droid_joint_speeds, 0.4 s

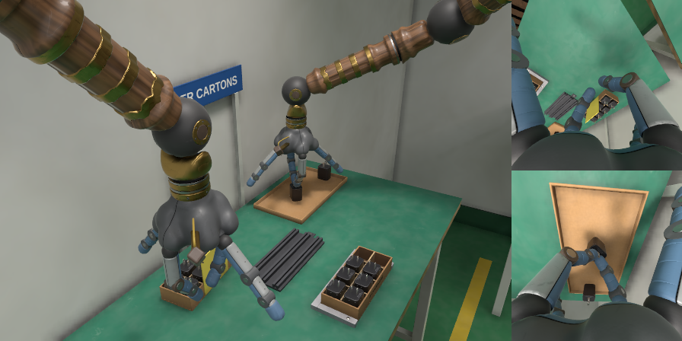R joints 26 58 -102 62 65 -66 69, 727 -126 67, 0 0 -100, 92 -40 0, 0, tips 0 -10 178, 143 0 160, 0 7 178, -144 0 159. L joints 70 97 -147 130 51 -44 1, 370 399 199, 0 -2 -100, -30 95 -2, 16, tips 0 18 179, 146 0 158, 0 -17 179, -146 0 157. Torso joints 600. Camera -131 642 682, 73 -52 -45, -60 -80 -4

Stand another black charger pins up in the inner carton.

[0.13, 0.13, -0.02, 0.32, 0.02, -0.15, 0.15, 1.00, 0.000, 0.009, -0.005, -0.020, 0.000, 0.013, -0.001, -0.011, -0.007, 0.020, 0.000, 0.015, 0.00, -0.01, 0.00, 0.00, -0.01, 0.00, 0.00, 0.92, 0.000, 0.000, 0.000, 0.000, 0.000, 0.000, 0.000, 0.000, 0.000, 0.000, 0.000, 0.000, 0.003]
